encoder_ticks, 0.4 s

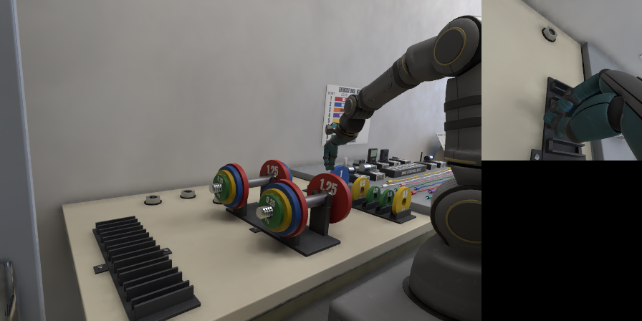R joints -20 2 -46 112 1 30 1, 467 -179 135, 0 0 -100, 89 -45 0, 0, tips 13 42 102, 21 42 105, 4 38 103. Torso joints 452. Base. Camera -78 557 301, 80 -57 -18, -57 -82 4
1821,2070,1529,3320,2059,2391,2057,0,13,42,102,21,42,105,4,38,103,452,0,0,2048

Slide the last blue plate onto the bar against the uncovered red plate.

1920,2224,1576,3141,2240,2441,1863,9,12,24,103,21,56,106,5,54,105,452,0,0,2048
